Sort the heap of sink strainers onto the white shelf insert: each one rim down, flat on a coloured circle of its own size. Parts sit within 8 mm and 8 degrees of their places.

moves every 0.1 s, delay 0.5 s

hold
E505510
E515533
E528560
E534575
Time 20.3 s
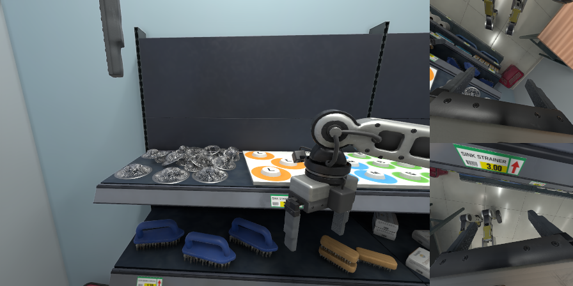C513 R549566324500600500595500532110e610523288 L461494292500600500405500468110e431474236 E481513

E531567
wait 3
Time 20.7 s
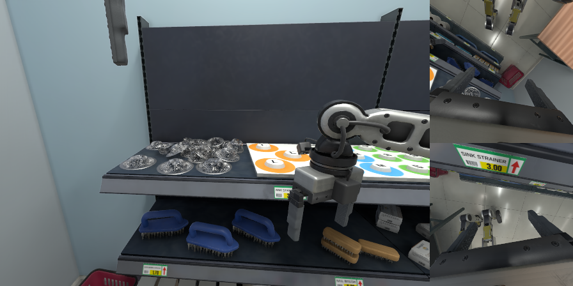C519 R554564322500600500596500527110e613521283 L464491294500600500404500473110e432471240 E484520

hold
hold
hold
hold
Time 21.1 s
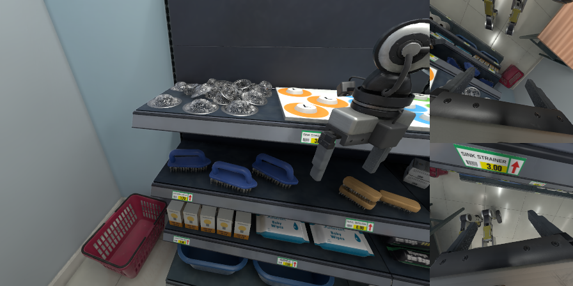C532 R563559316500600500599500517110e618515271 L471486299500600500401500483110e434466248 E490533

R500499500 L500499500
R500495500e500495500 L500495500e500495500
R500489500e500489500 L500490500e500489500
R500483500e500483500 L500484500e500483500
R500479500e500480500 L500478500e501480501
R500474500e499477500 L500473500e506477499
R500474500e499477500 L500474500e507477497
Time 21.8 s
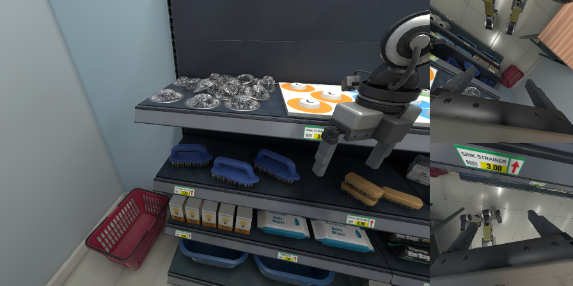C533 R564558316500600500599500516110e618515271 L472486299500600500401500483110e434466248 E490533

R500477500e500479500 L500477500e503478498
R500480500e500479500 L500480500e499479500
R500480500e500479500 L500480500e499479500
R500479500e500479500 L500479500e501479499
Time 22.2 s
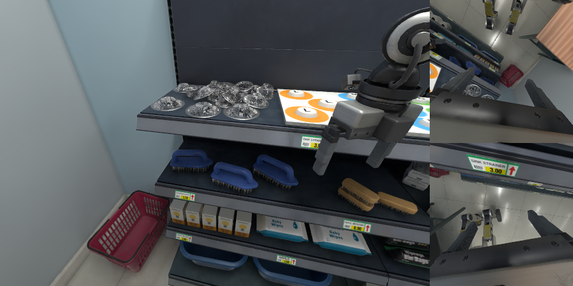C533 R564557316500600500599500517110e618515271 L472485299500600500401500483110e435466248 E490533

R500480500e500480500 L500480500e498480501
R500480500e500480500 L500481500e497480502
R500480500e500480500 L500481500e498480501
R500479500e500479500 L500479500e502479499
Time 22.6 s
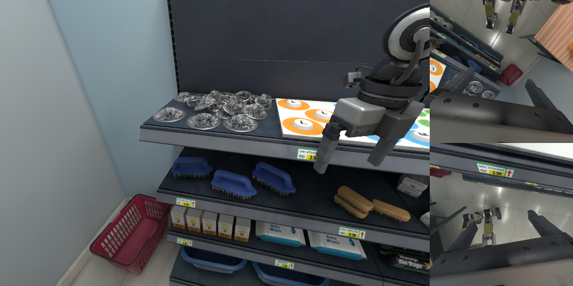C533 R564557316500600500599500517110e618515271 L472484299500600500401500484110e436465248 E490533

R500480500e500479500 L500479500e500480500
R500480500e500479500 L500479500e499479500
R500479500e500479500 L500479500e500478500
R500480500e500479500 L500480500e497480502
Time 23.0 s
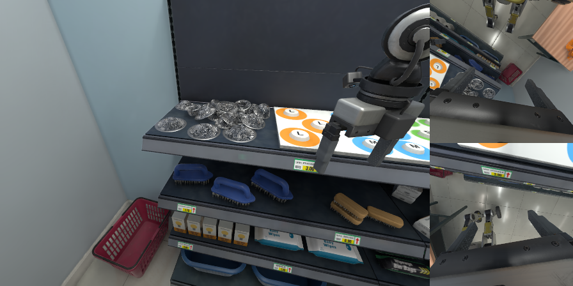C533 R564557316500600500599500517110e618515271 L472485299500600500401500483110e435466248 E490533

R500485500e501481500 L500485500e494480501
R500491500e501487500 L499491501e495486500
R500497500 L500497500
hold
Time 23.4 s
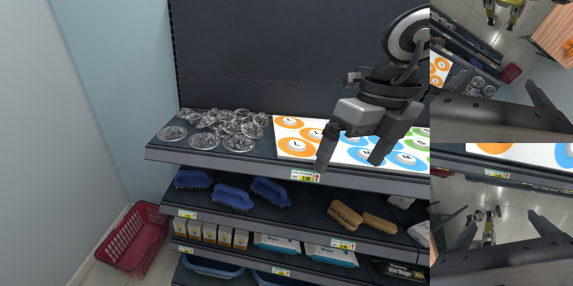C533 R564557316500600500599500517110e618515271 L472484299500600500401500483110e435466248 E490533

hold
hold
L500499500
hold
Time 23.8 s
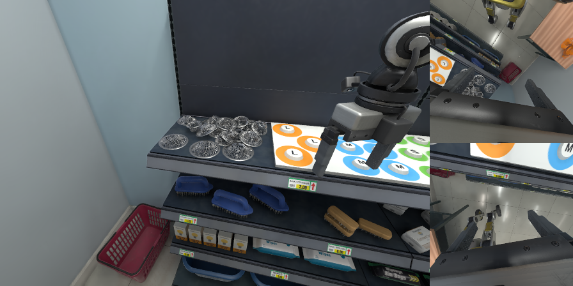C533 R564559316500600500599500516110e618516271 L472487299500600500401500483110e433466248 E490533

L498500502500498499500
L493502505501494498500
L487504509502489496500
L481506513503484495500e479505502
L476509516503479493500e472508503
L471512520502475491500e468510502
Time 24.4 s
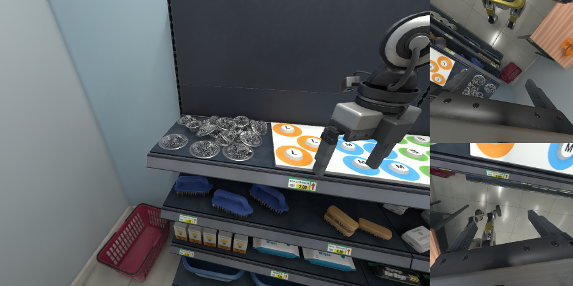C533 R564558316500600500599500516110e618515271 L472486299500600500401500483110e433466248 E490533

L466515522502471489500e464513500
L462519523502467488500e460517498
L459523522501464486500e457521496
L458527522500462485500e456525494
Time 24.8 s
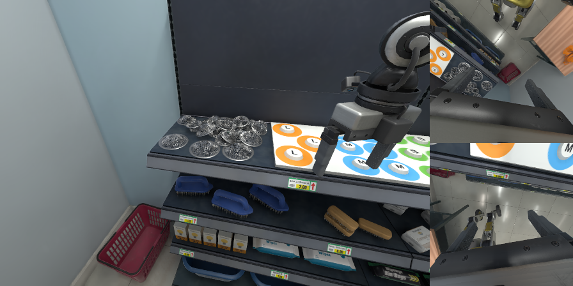C533 R564558316500600500599500517110e618515271 L465488303506600504407507465110e425468249 E490533

L457531521499460483500e456529492
L457534519498459482500e457532489
L458536516497460481500e459535486
L461538513496460480500e462537484
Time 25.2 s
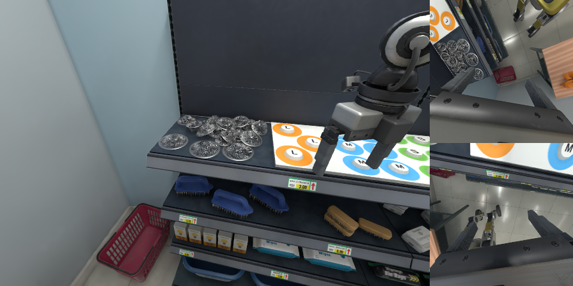C533 R564558316500600500599500517110e618515271 L451495313519597512434522429110e408475248 E490533

L464539510496461479500e466539481
L468537507495463478500e471539479
L471535504495466478500e475539479
L475534502495469479500e480536478
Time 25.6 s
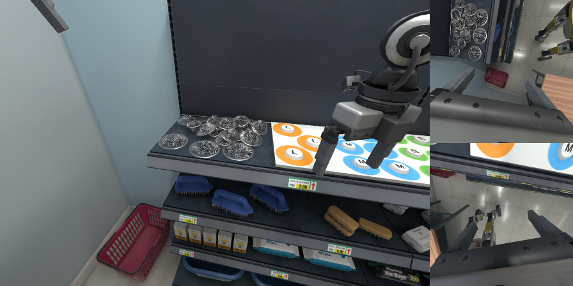C533 R564558316500600500599500517110e618515271 L432509322533591526492530405110e390488244 E490533

L479531500495472480500e484534478
L484526498495475481500
L487522497496479483500
L490518497497483486500
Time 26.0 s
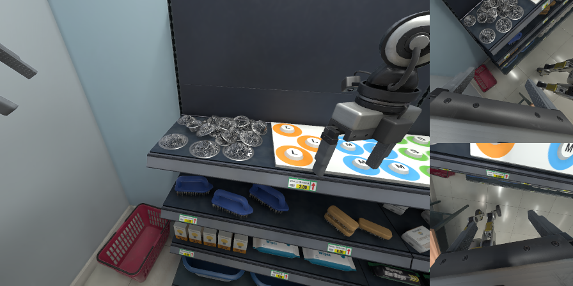C533 R564558316500600500599500516110e618515271 L418525326542581541551516416110e377505236 E490533

L492514497498487489500
L495509498498491492500
L497505499499495496500
L499502500500498499500
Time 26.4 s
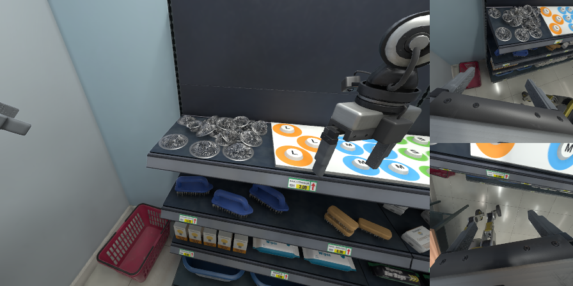C533 R564559316500600500599500517110e618515271 L409538326545572553581491443110e371518227 E490533

hold
hold
hold
R500500500500501500500
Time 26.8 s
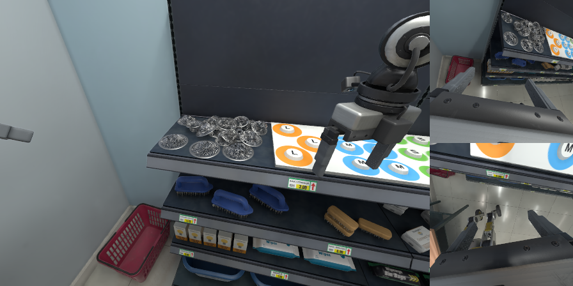C533 R564559316500600500599500517110e618515271 L406544325546567559588476458110e370524223 E490533

R499499501501504500500
R499499503501507500500
R498499505502509500500
R497499506502512500500e498501504
R497498506503515500500e498503505
R496497507503517501500e498502505
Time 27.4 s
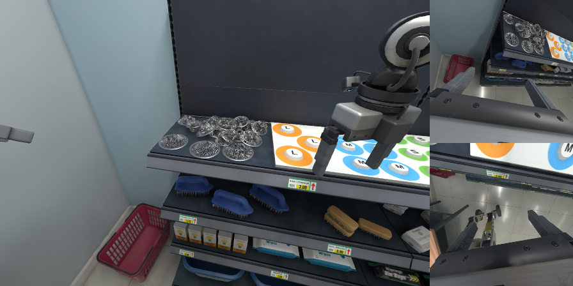C533 R564559316500600500599500515110e618515271 L406544325546566559588476459110e370524223 E490533

R495496508503520501500e498500505
R495496509504522501500e497499505
R494497510504524502500e497501506
R493496511505526503500e497501506
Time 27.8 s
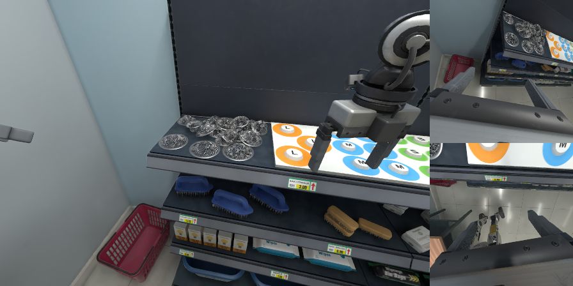C533 R563558319500600503600500500110e618515272 L406544325546566559588476459110e370524223 E490533

R493496511505528504500e497501506
R492496511505529505500e496502507
R491495512505530506500e496503508
R490495513504531507500e496504509
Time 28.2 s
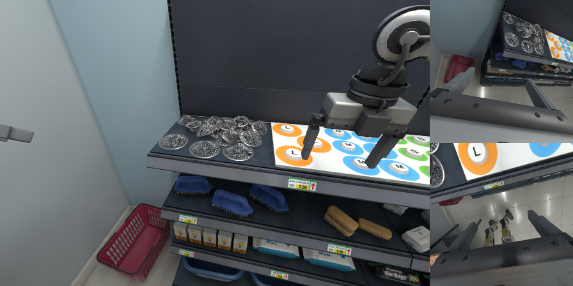C533 R561556322501600508595502470110e616515275 L406544325546566559588476459110e370524223 E490533

R490495513504533508500e496505509
R489495512504533509500e496504508
R489495512504533510500e496503507
R489495512504534511500e496505508
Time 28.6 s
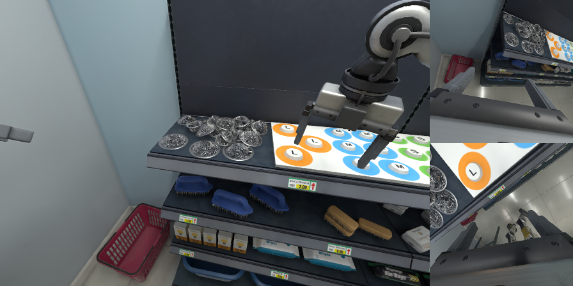C533 R558554327499599515574511434110e615516278 L406544325546566559588476459110e370524223 E490533

R489495512503534512500e495507509
R489495511502533513500e495508509
R489495511502532513500e495506508
R490495511502532513500e496506507
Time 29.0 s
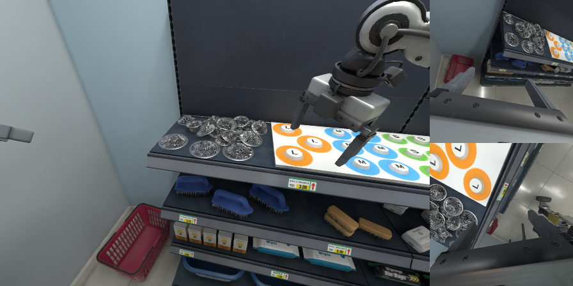C533 R553552332496597522534522408110e613518282 L406544325546566559588476459110e370524223 E490533

R490495510501531514500e496507507
R490495510500529514500e496507507
R491496509500528514500e496506506
R491496508500526514500e497507505
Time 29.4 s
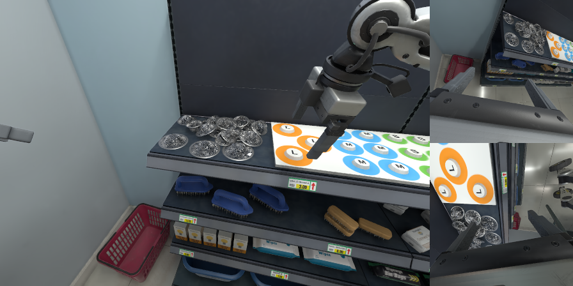C533 R548550337492595529482527405110e611520285 L406544325546566559588476459110e370524223 E490533

R492496507499524514500e497508505
R493497507498523513500e496505505
R494497507498521511500e497504504
R495497506499518510500e497506504
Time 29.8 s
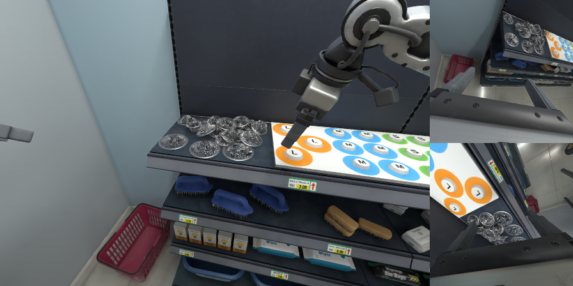C533 R544548342487593535438520424110e609523288 L406544325546566559588476459110e370524223 E490533

R496497504499515509500e498506503
R497498504499513508500e499504502
R497499503499510507500e498502502
R498499502499507505500
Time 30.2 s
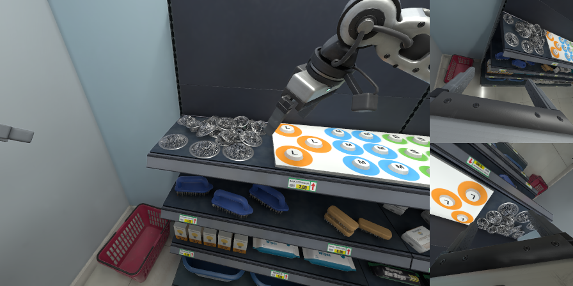C533 R541547345483591539413504451110e607526291 L406544325546566559588476459110e370524223 E490533

R499499501499505503500
R499499501
hold
hold
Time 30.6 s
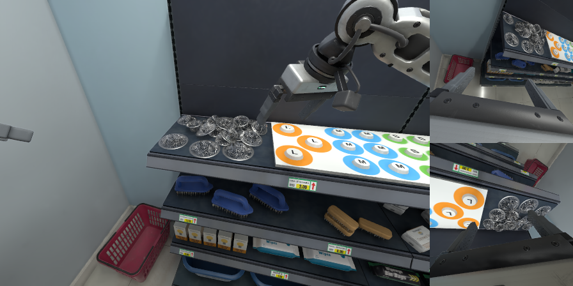C533 R539546347480589542405492471110e607528292 L406544325546566559588476459110e370524223 E490533

hold
B500500497
B500500485
B500500468
